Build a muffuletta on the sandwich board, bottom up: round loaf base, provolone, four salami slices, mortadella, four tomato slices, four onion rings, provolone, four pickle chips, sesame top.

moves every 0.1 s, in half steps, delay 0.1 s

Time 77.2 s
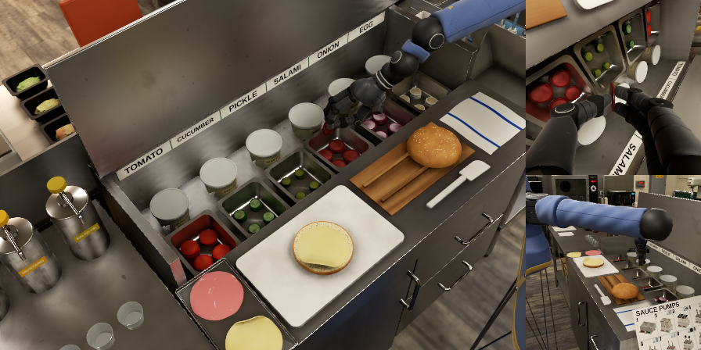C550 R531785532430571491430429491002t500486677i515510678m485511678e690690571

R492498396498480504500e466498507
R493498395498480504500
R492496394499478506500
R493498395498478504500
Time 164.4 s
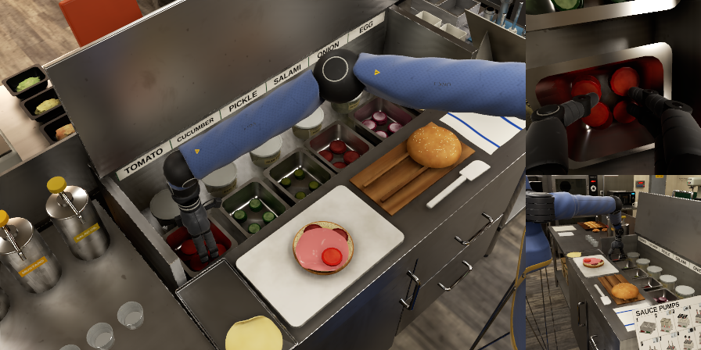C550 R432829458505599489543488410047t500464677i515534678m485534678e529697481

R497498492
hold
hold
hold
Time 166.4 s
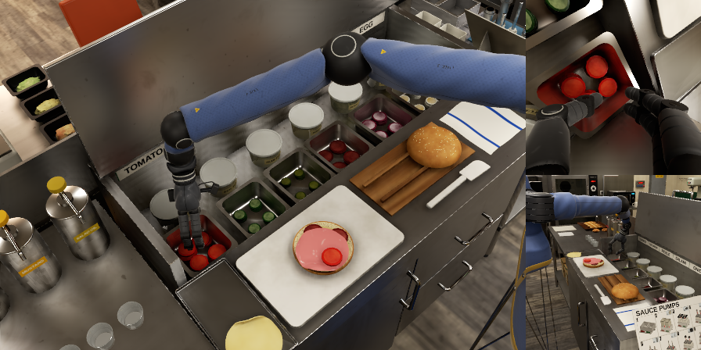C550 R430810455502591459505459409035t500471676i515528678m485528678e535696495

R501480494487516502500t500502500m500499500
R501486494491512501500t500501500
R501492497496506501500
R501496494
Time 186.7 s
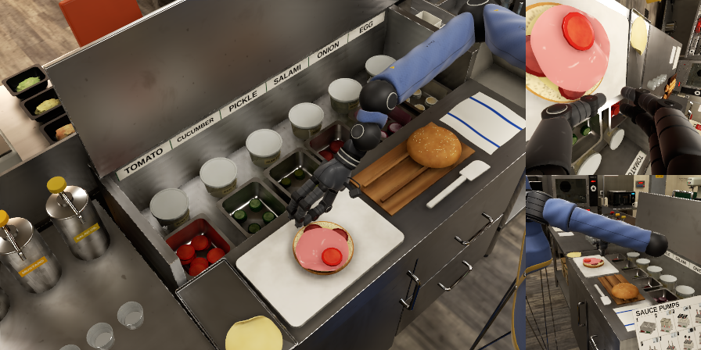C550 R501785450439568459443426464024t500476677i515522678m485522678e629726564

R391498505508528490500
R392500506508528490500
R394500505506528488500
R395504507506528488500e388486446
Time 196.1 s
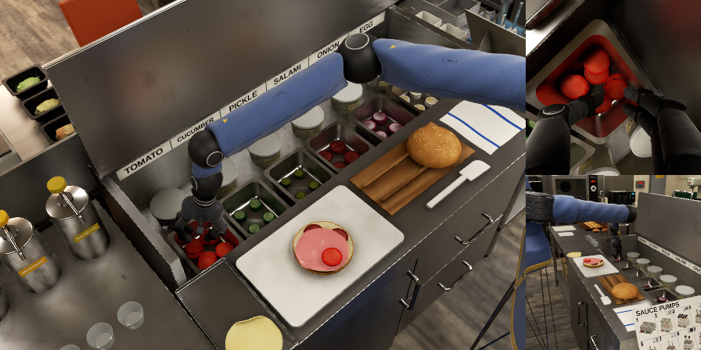C550 R430819462478598502403478510032t500472676i515526678m485527678e543708507

R502532499501500487500e470510446
R502532496
R503522498500500500500
R502514499i500499500m500499500
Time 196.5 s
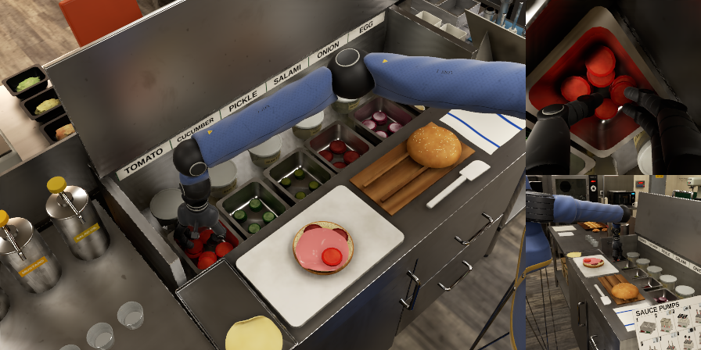C550 R430827462489599501401489511033t500471676i515527678m485527678e538710498

R497506499502500510500t500501500
R498504497504500519500t500500501
R499502498503500522500t500502500i500498500m500498500
R499502498503500522500t500502499m500498499
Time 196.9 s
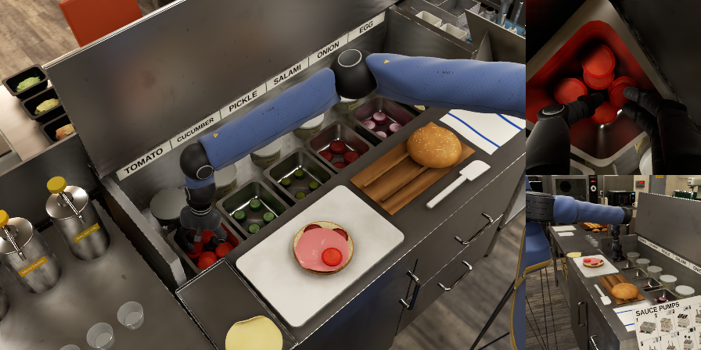C550 R430829462482598502402482511032t500472677i515526678m485526678e541712502

R496502498503500525500t500503499m500497499
R493504497502500528500t500505500i500495500m500495500
R493502497502500523500
R493498497501500516500t500504500i500495500m500496500
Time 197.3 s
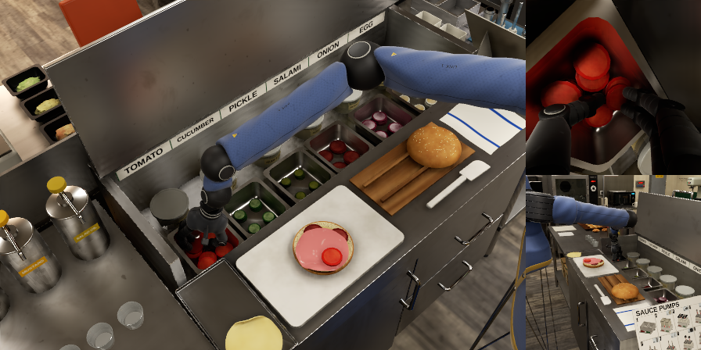C550 R428830462465593504407464510026t500475676i515524678m485523678e548715512

R495494496501500504500t500499500i500495500m500496500
R499492496499500496500t500501500i500499500m500499500
R495492496
R490494500500500500500t500503500i500500499m500499500
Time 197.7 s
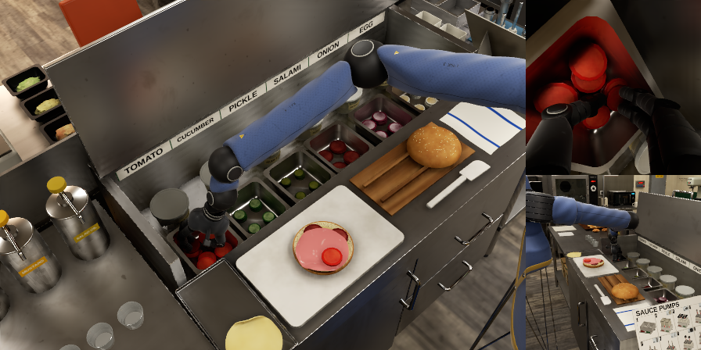C550 R427830462460592505409460510019t500477676i515519678m485518678e549716514

R493494500503500515500t500503499e513504515
R499494498503498529500i500499500
R504492499503498537500
R504490499505500538500
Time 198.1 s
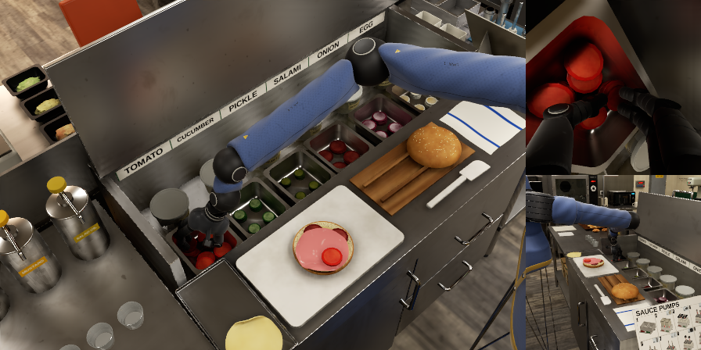C550 R425829462452587505413451509016t500479676i515518677m485518678e552717517

R502490496505500538500t500501500e541520538
R499488496505500535500
R499486498504500534500
R500484500504500531500t500501500
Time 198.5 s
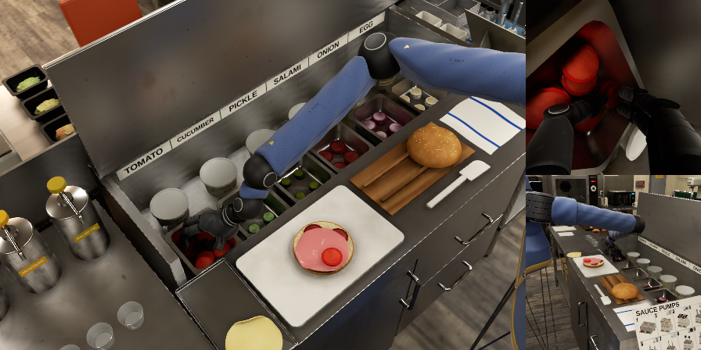C550 R425826462430571508429430508015t500480676i515518678m485518678e561720526

R499484498504498527500
R494484499502498523500t500501500i500499500e506502505
R492486498502500520500m500499500
R487486499501500516500
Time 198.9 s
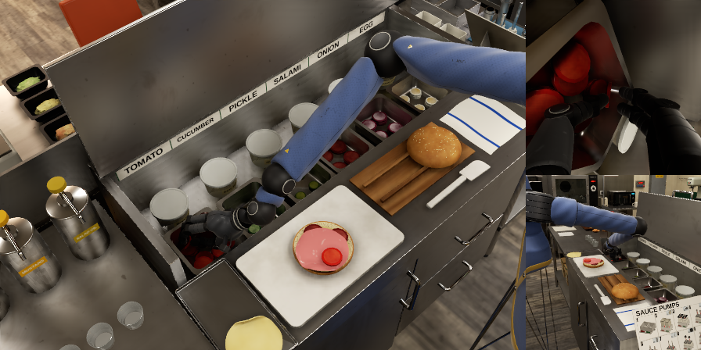C550 R424823462418556509444417506014t500481676i515518678m485518678e564721530

R487490499502500510500
R487490502503500508500t500501500
R487492499t500500501
R490496500t500501500i500499500m500499500
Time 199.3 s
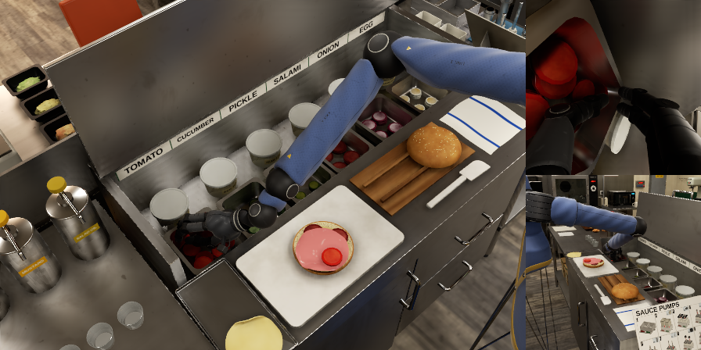C550 R420821463413549510451413505013t500481676i515517678m485517678e564722529

R493502497498500494500
R498506497498500490500t500500501m500501500
R499502498m500501500e494498495
hold
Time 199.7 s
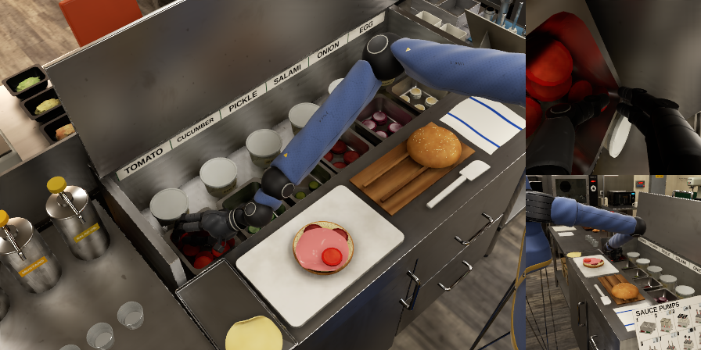C550 R419821463415552509448415506012t500482676i515516678m485516678e563722528

Ri500501500
Rt500500499
hold
hold
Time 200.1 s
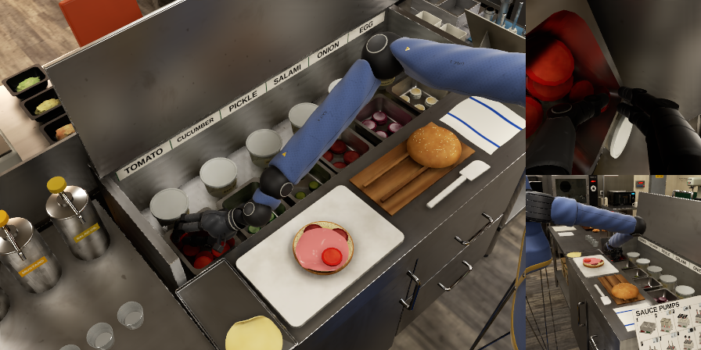C550 R419822463416553509448415506013t500482677i515517678m485517678e562721528

hold
R502504499499506488500
R501510502497514478500
R501510502495518475500t500502500i500499500m500499500
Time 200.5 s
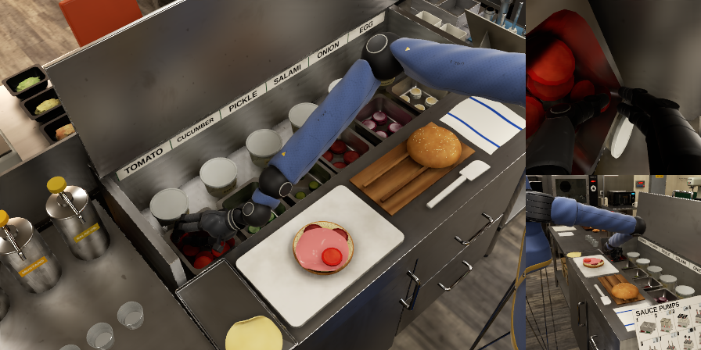C550 R419822463417555511445417507013t500481676i515517678m485517678e562722527

R501512502495520475500i500498500m500498500
R499512503495520475500i500499500m500499500e468518457
R500512500496518476500i500499500m500499500e466516455
R500504500497512485500t500501500m500499500
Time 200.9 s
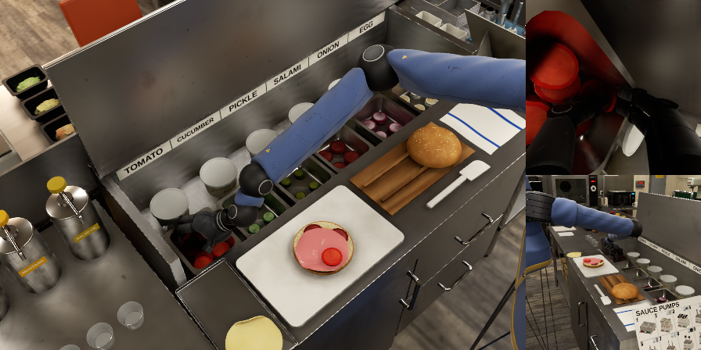C550 R419827464431570518432429519010t500483676i515516678m485516678e558727521

hold
Rt500501500i500499500
Rt500501500m500499500
hold
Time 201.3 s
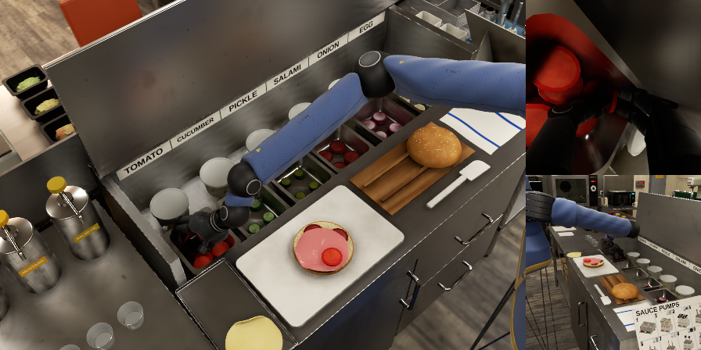C550 R419828465437575520429434523009t500484676i515516678m485515678e556728517

Rt500501500i500499500
hold
Rt500502500
R505494497i500498500m500499500
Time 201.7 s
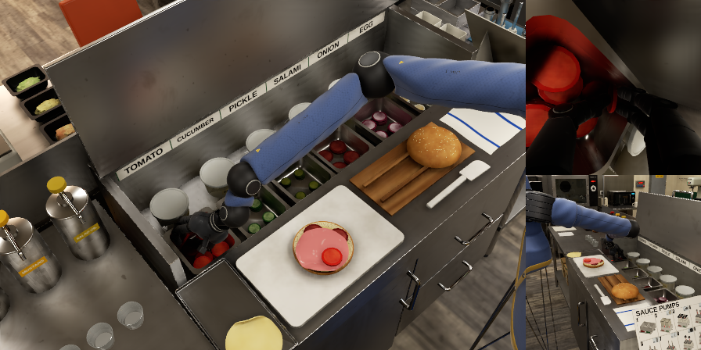C550 R419828464437575520429434523008t500485676i515515678m485514678e556728517

R511490495
R513478494
R511468495t500502499i500498499m500498499
R505474497
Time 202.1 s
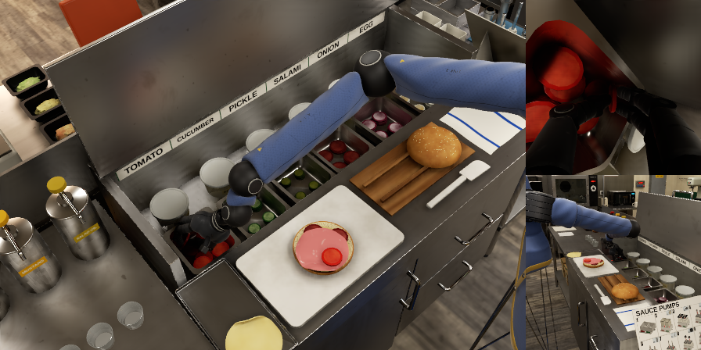C550 R421826464437575520429434523006t500486677i515514678m485514678e557728518

R502490496m500499500
Ri500499500
Rm500499500
R502490496500498500500
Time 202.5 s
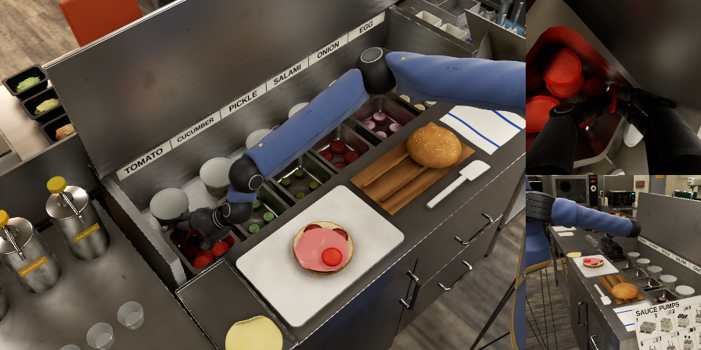C550 R421823464437575520429434523005t500486676i515513678m485513678e557727519

R507456495501494502500e503474515
R512418496501492502500e509458528
R514400495501490502500e513452533
R514400495501488502500e516454533
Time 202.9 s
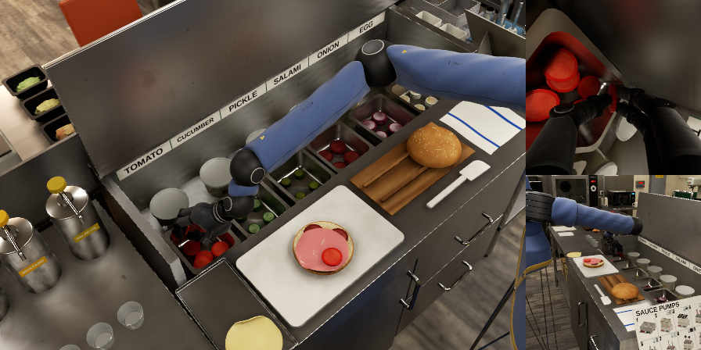C550 R423814463435574518429433520005t500486676i515514678m485513678e558722523

R519402492501486502500e519454535
R529404492499484503500e528452541
R548416489501480504500e545458554
R570430488501476504500e561468560
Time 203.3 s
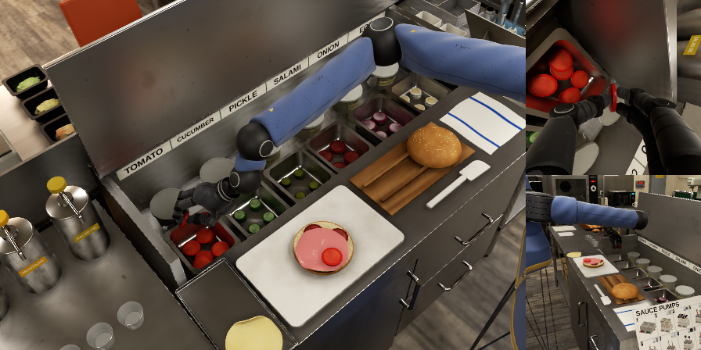C550 R427793462432573512429431513005t500486676i515514678m485513678e563711531

R589454485501472504500e577484566
R601476484501470504500e588496568
R608496481499470503500e594506566
R608500481498470504500e600512560
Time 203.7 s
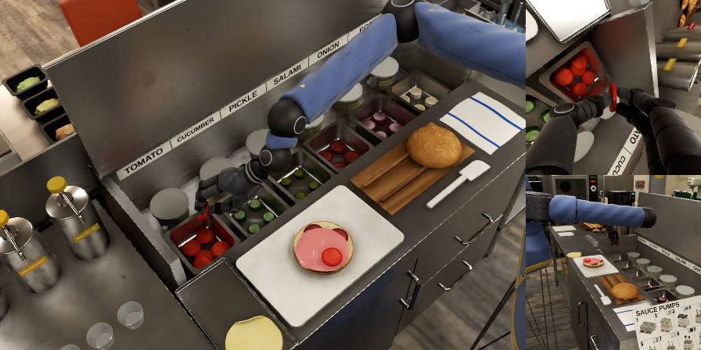C550 R445783460428570499430428498005t500486676i515514678m485513678e578706545

R607500479498470504500e600508557
R607500482498470504500e603512550
R607500482498470504500e606512548
R608502481498470504500e606508544
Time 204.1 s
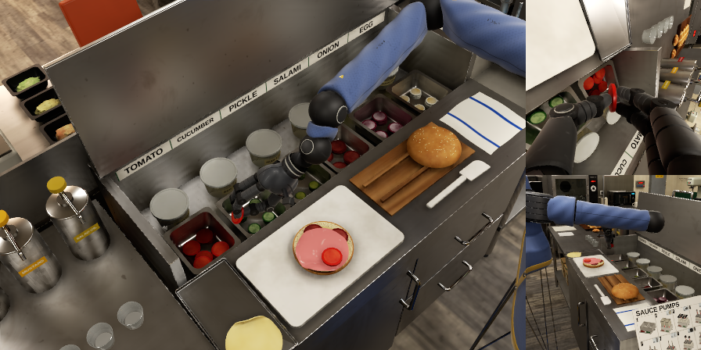C550 R468783456428567483435426484005t500486676i515514678m485513678e598707557

R607502479498470504500e604508538
R607500482496470505500e608506533
R607500482495470503500e609502531
R608502481497470502500e606502526
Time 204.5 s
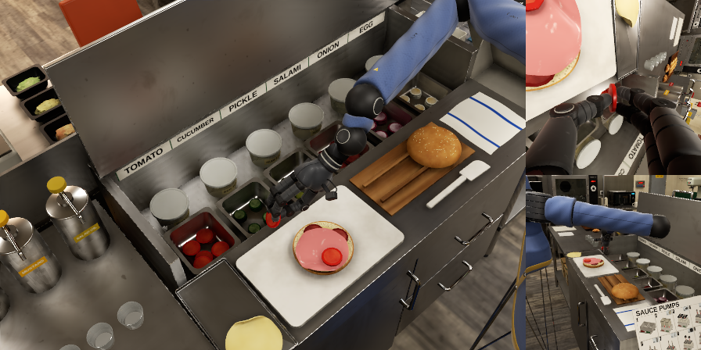C550 R491783453431565467442424471005t500486676i515514678m485513678e619708566

R606500480497470502500e599498519
R604502482495470503500e599494517
R600508482495470503500
R588518483497474502500
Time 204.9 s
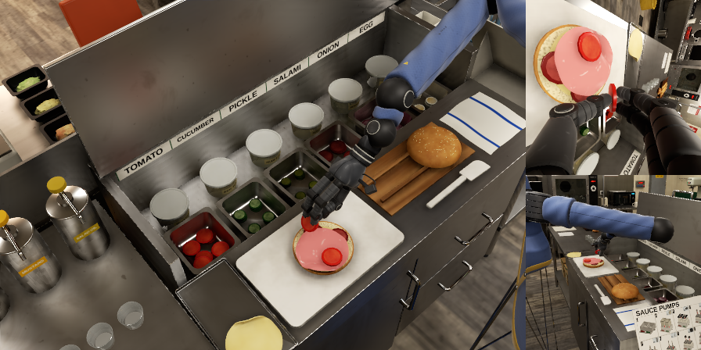C550 R514783450438562452451422462005t500486676i515514678m485513678e639707571

R555536489498484501500
R524550493498492501500
R505544497
R501530497
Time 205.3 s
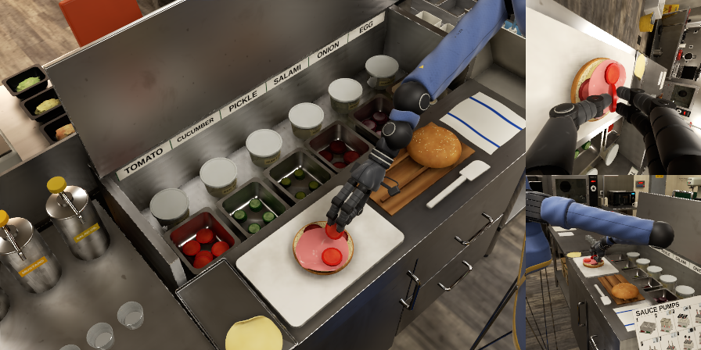C550 R527790448444560444458420457005t500486676i515514678m485513678e649710572

R502514499
hold
hold
hold
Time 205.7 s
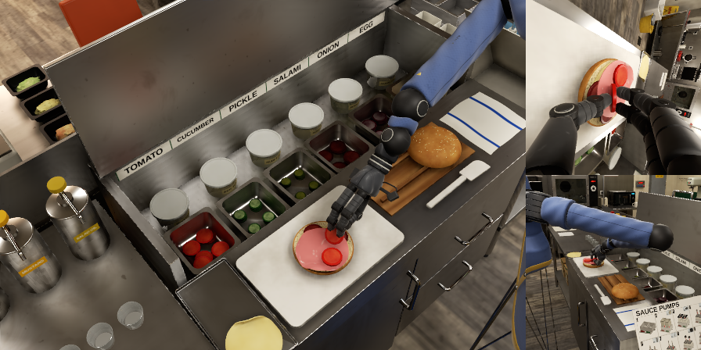C550 R527795448444560443458420457005t500486676i515513678m485513678e650713571

R498494494t500501500
R495492493i500499500
R497490495t500499500i500501500m500501500
R499490496t500498500i500503500m500503500
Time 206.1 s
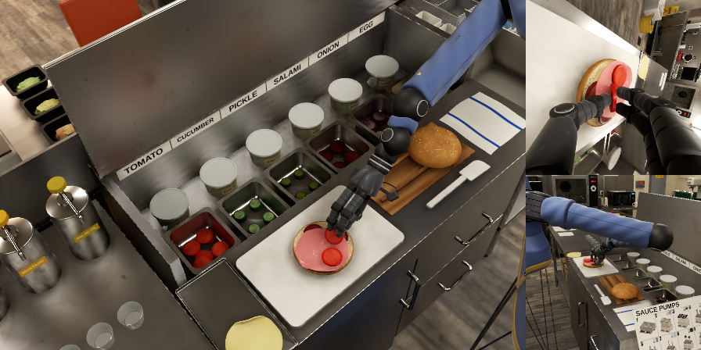C550 R527794448444560443458420457005t500486676i515513678m485513678e649713571

R504492499t500496500i500504500m500504500
R509496506i500504500m500504500
R515496511t500497500i500502500e527488503
R520496515m500501500e532482504
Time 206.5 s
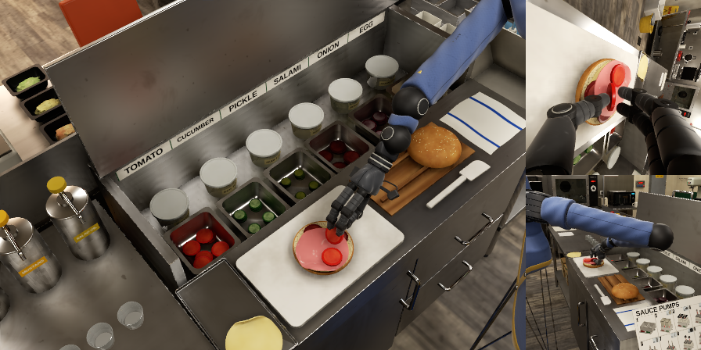C550 R527793448444560443458420457012t500482677i515517678m485517678e650712571

R521492517
R521486517
R516472513
R504462509502498499500t500496500i500504500m500504500
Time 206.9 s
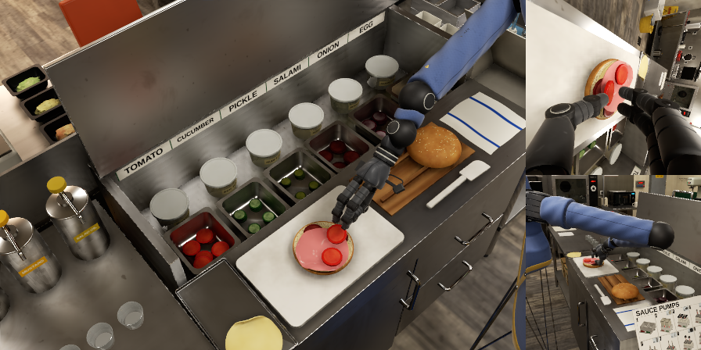C550 R531791452444560443458420457015t500481677i515518678m485518678e657708572

R461470503504490495500
R413486501507484493500t500496500i500504500m500504500
R390496503509480492500t500496500i500505500m500504500e375486492
R390496503509480492500t500496500m500504500
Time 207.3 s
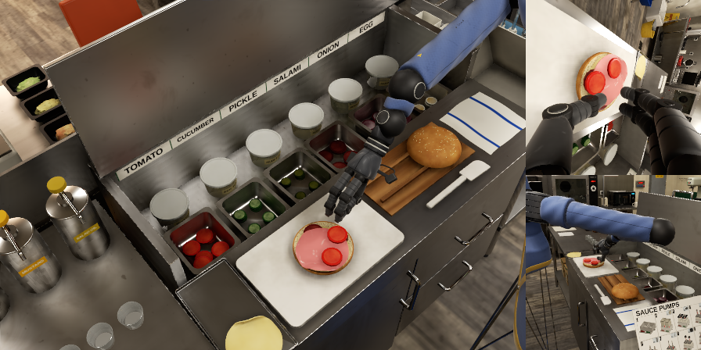C550 R523786454449563441459422452022t500477677i515521678m485522678e648706572

R395492502512480492500t500497500i500504500m500504500
R399494502513480494500t500498500i500502500
R396494501513480494500e375474467
R395496502513482494500e376470462
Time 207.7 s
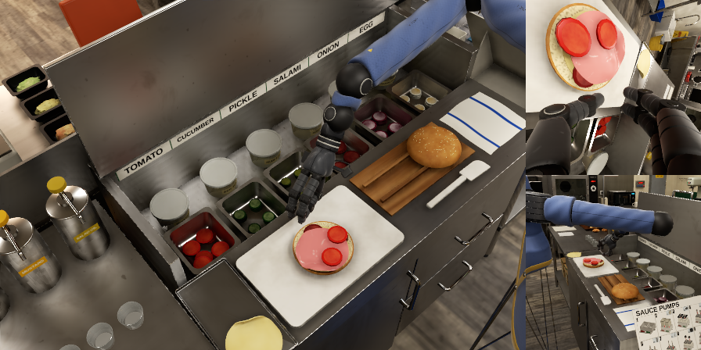C550 R500786455462570439463428441030t500473677i515526678m485526678e621702567

R392498502513482494500e375472453
R395502502513480494500e378474446
R395504502512480496500e383474440
R397514503512482496500e380476432
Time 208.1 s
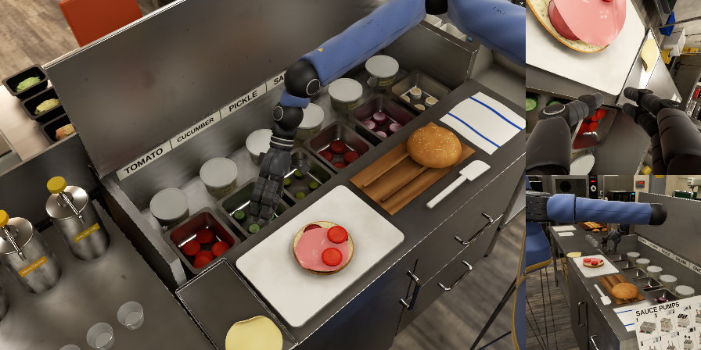C550 R477786455475576440470435430031t500472677i515526678m485526678e594696557

R399520502512482496500e385478422
R402532499513482498500e385484414
R406544502513484498500
R412548503513484498500
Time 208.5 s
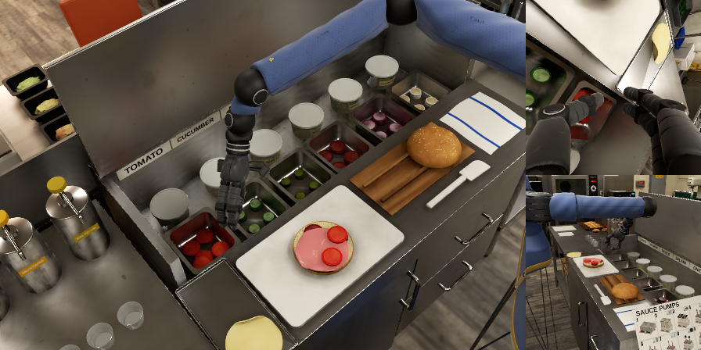C550 R455792455486581443480441422031t500472677i515526678m485526678e569691540

R418548501512486499500
R425544501512488499500
R442534501510490500500
R463524499508494502500
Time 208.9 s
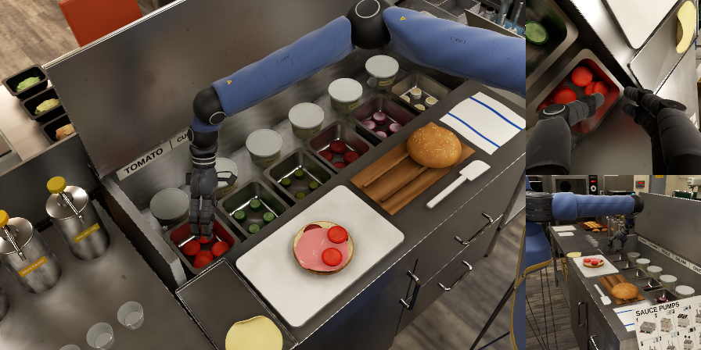C550 R436802456494585448488447416031t500472677i515526678m485526678e548692517

R483512500504498502500
hold
hold
hold
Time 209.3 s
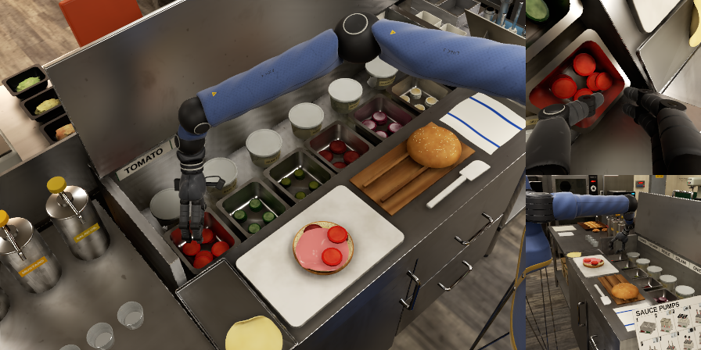C550 R431806456495586450491449414031t500472677i515526678m485526678e543693510

R502500496502500499500
hold
hold
hold
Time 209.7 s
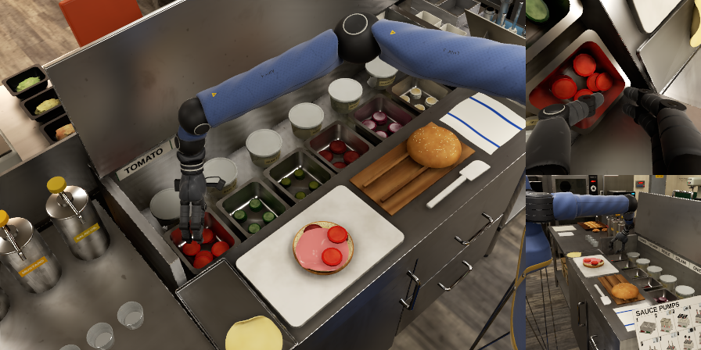C550 R431806456495587450491450414031t500472677i515526678m485526678e542693509

hold
R503496498
hold
hold
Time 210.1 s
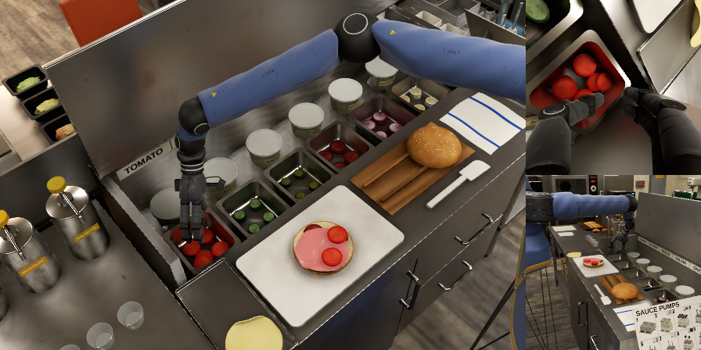C550 R431806456495587450491450414031t500472677i515526678m485526678e543693509

hold
R503508498507500500500
R505520497514500500500t500499500i500501500
R508528494519500499500
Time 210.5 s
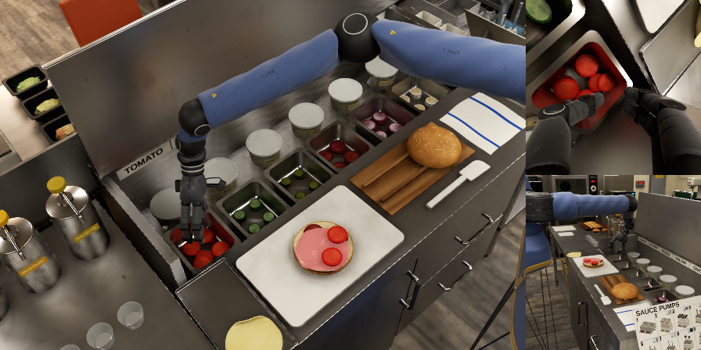C550 R431808456495588453491453412031t500472677i515526678m485526678e542692509

R508534494522500497500
R508538494525500497500e469494456
R507538495527502496500e470500450
R509536496527502496500e470506450
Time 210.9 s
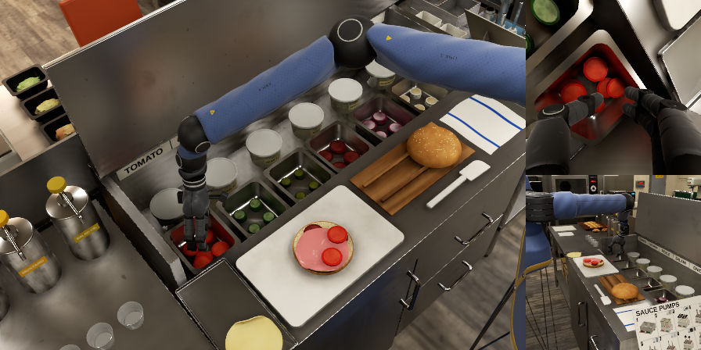C550 R433816456496595468490468406033t500472677i515527678m485526678e539691503

R509540496525500497500
R504536495516500499500
R504536495
R503528498
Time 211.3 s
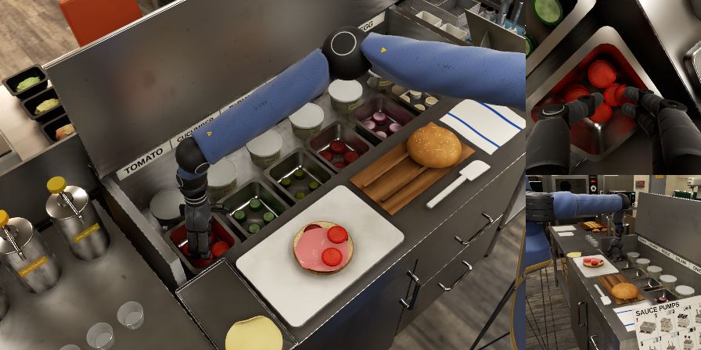C550 R434825456498598482489482402033t500472677i515527678m485526678e535692495

R502520499498500501500t500501500
R501514494485500503500t500503500i500498500m500499500
R500508493471500503500i500497500m500497500
R499504496471500503500i500498500m500498500
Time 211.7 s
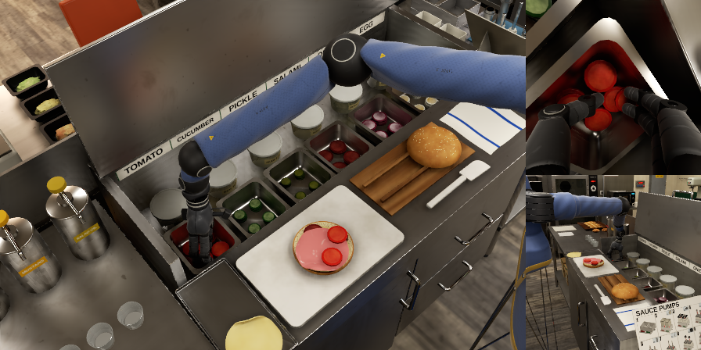C550 R434830455497597475489475404030t500473677i515526678m485526678e535697496

R497502492476500504500t500502500i500498500m500498500
R495500489479500505500
R496498491483500504500t500502500i500498500m500498500
R499494496496500501500
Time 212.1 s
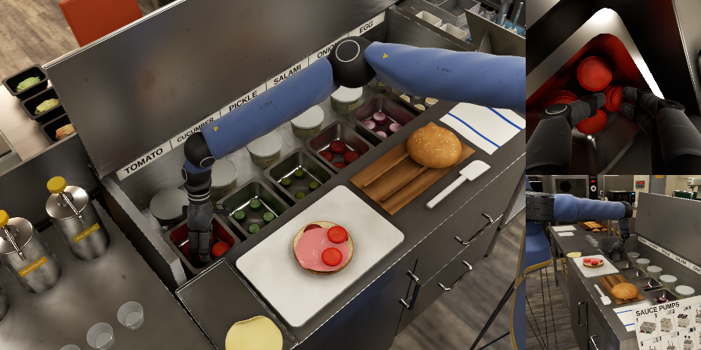C550 R433830453495591458490458410026t500476677i515524678m485524678e539704501

R499490498509500499500t500502500i500498500m500498500
R499492491
R501496487i500498500m500498500
R503496491487500502500t500504500i500495500m500496500
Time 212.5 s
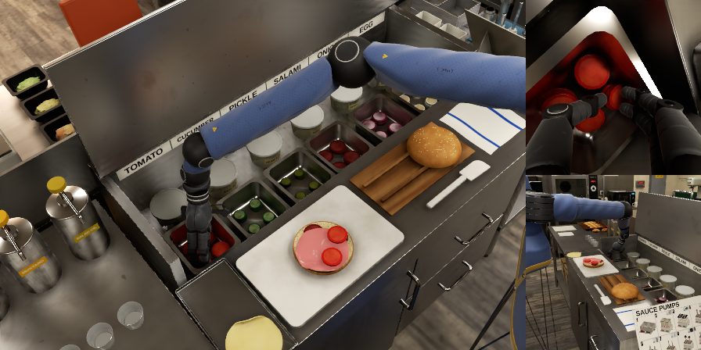C550 R432829453496592460490460409022t500478676i515522678m485522678e538703500

R501492494471500503500m500496500
R503492501465500505500t500502500i500499500m500499500
R502490496463500506500t500500499m500501500
R502490496463502506500t500503499i500499500m500499500
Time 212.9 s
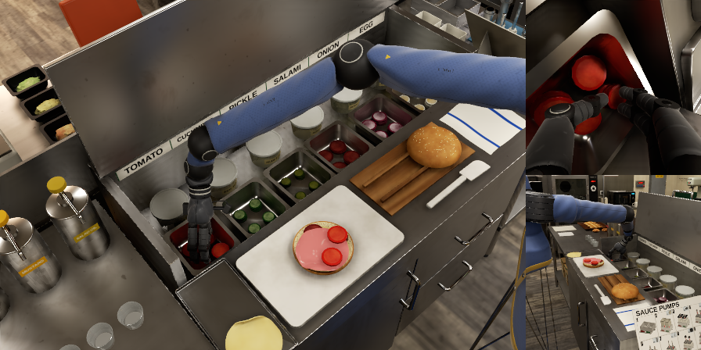C550 R432828452494582443491443419016t500480677i515518678m485519678e542709505

R502486496465500505500
R501484497467500506500
R501484494471500503500
R502484492473500504500m500499500
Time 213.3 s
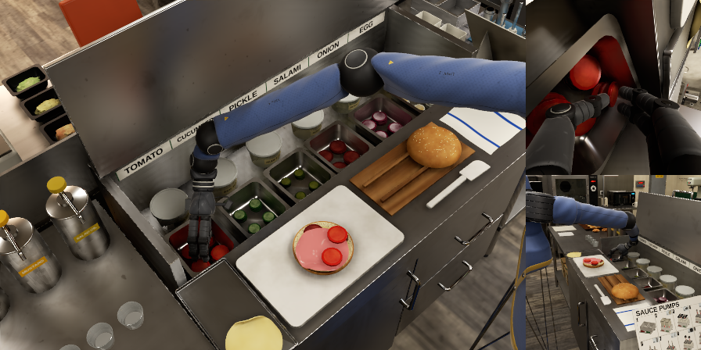C550 R432825451492565424493424435013t500483676i515517678m485518678e546718508

R502484489478500503500t500499501
R502486489482502503500
R500486486485502503500
R500488483490500502500
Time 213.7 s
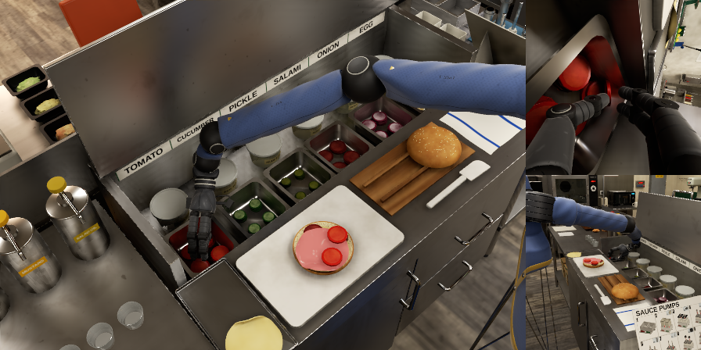C550 R432822449490552415494415448013t500482677i515517678m485517678e548723508

R499488481493500500500
R499492481
R501498484500500500500
R502502489506500501500
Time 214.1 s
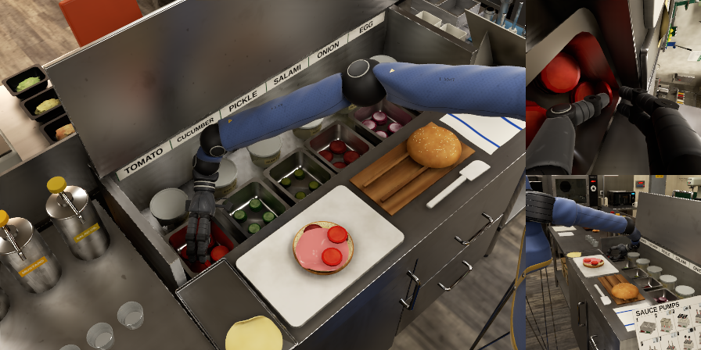C550 R431820446490549413494413452013t500482677i515517678m485517678e548726508

R503506493510500500500
R503502498509500499500
hold
hold
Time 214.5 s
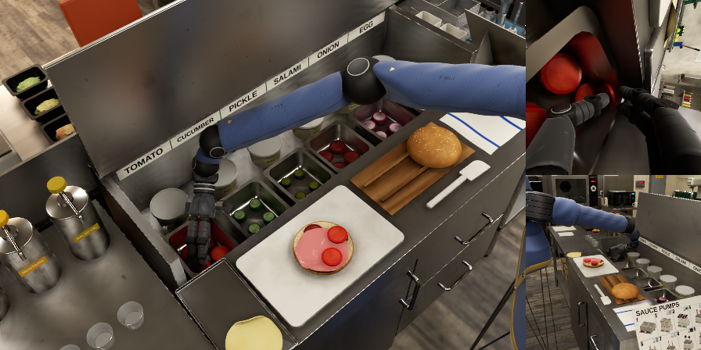C550 R431822445490553416494415447013t500482677i515517678m485517678e548724508

hold
hold
hold
R501498494
hold
